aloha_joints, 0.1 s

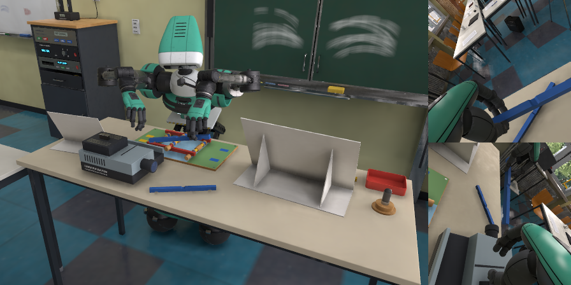R joints 123 21 -84 72 95 -67 -9, 658 11 174, 16 -9 -98, 52 86 1, 29, tips 14 25 125, 23 68 126, 7 68 125, -10 41 66, -22 39 60. L joints 137 41 -105 63 93 -69 22, 721 289 201, 0 0 -100, -100 0 0, 9, tips 15 -35 124, 23 -59 125, 6 -59 124, -10 -43 56, -22 -41 51. Torso joints 112. Base. Camera 1806 717 715, -86 -28 -42, -32 95 2
[2.391, 0.723, -1.827, 1.104, 1.630, -1.207, 0.384, 0.09, 0.015, -0.035, 0.124, 0.023, -0.059, 0.125, 0.006, -0.059, 0.124, -0.010, -0.043, 0.056, -0.022, -0.041, 0.051, 2.149, 0.375, -1.460, 1.259, 1.653, -1.166, -0.160, 0.30, 0.014, 0.025, 0.125, 0.023, 0.068, 0.126, 0.007, 0.068, 0.125, -0.010, 0.041, 0.066, -0.022, 0.039, 0.060, 0.112, 0.000, 0.000, 0.000]

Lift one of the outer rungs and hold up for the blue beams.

[2.390, 0.725, -1.826, 1.103, 1.632, -1.206, 0.381, 0.00, 0.018, -0.054, 0.117, 0.021, -0.047, 0.121, 0.006, -0.052, 0.121, -0.010, -0.043, 0.055, -0.022, -0.041, 0.051, 2.150, 0.370, -1.461, 1.256, 1.652, -1.167, -0.159, 0.30, 0.015, 0.024, 0.125, 0.024, 0.068, 0.126, 0.007, 0.068, 0.125, -0.010, 0.041, 0.065, -0.021, 0.039, 0.059, 0.112, -0.002, -0.028, 0.008]
